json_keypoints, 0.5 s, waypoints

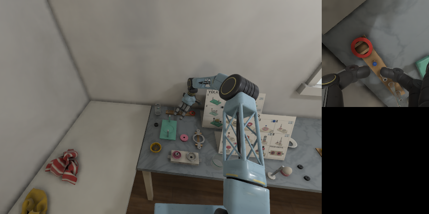R 921 16 867, -1 9 -100, -75 66 6, 20, tips 0 -23 158, 30 122 159, 0 20 160, -30 123 158. Base. Camera 24 206 1736, 73 2 -68, 3 -100 0
{"arm": {"points": [921.5, 5.1, 986.1, 935.5, 2.4, 865.3, 905.6, 28.8, 867.8], "thumb": [0.0, -23.0, 157.7], "index": [30.3, 122.2, 159.2], "middle": [0.0, 20.3, 160.0], "ring": [-30.3, 123.3, 158.4]}, "base": [0.0, 0.0, 0.000]}

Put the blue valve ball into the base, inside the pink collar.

{"arm": {"points": [920.1, 5.0, 963.2, 934.4, 2.2, 842.5, 904.7, 28.5, 844.9], "thumb": [0.0, -23.4, 157.7], "index": [30.3, 125.5, 156.1], "middle": [0.0, 20.6, 160.1], "ring": [-30.3, 125.7, 156.3]}}
